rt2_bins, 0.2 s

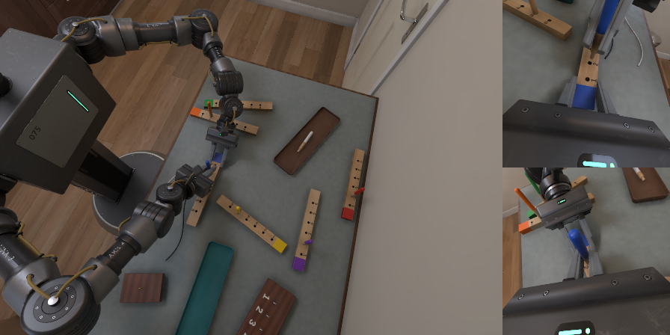R 526 54 71, 23 79 -57, 96 -28 0, 11. L 526 99 17, -3 -81 -59, -100 4 0, 34. Base. Camera 716 -203 869, -7 35 -93, 96 28 4

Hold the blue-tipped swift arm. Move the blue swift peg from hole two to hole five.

0 128 108 131 128 128 128 255 128 128 128 128 128 128 198 128 128 128
